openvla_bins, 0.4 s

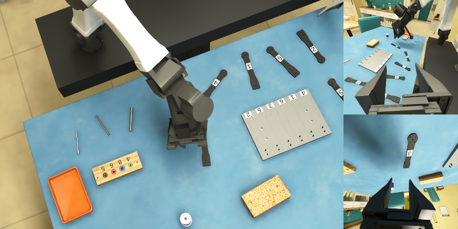R 55 72 1222, 21 82 53, 97 -12 -19, 44. L 346 -282 1204, -68 73 13, -72 -69 11, 75. Camera 2045, -7 -35 -93

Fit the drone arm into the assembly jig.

146 152 143 105 93 128 148 128 128 128 128 128 128 255
